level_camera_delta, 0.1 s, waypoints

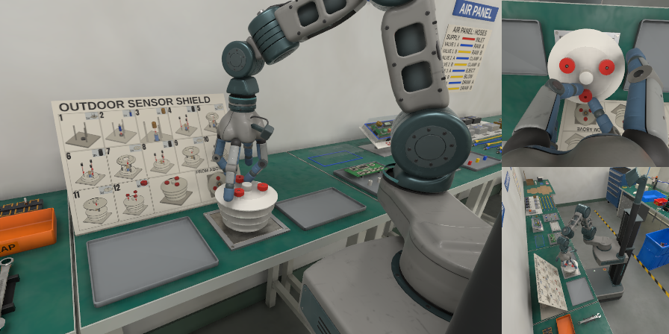R -11 297 634, 0 100 0, -98 0 21, 19, tips 0 -18 158, 98 0 156, 0 20 157, -97 0 155. Base. Camera 411, 2 40 92, 100 -5 0

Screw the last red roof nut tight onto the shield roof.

R499501500500451500506t500498500i500500500m500503500r500500500 B500500500
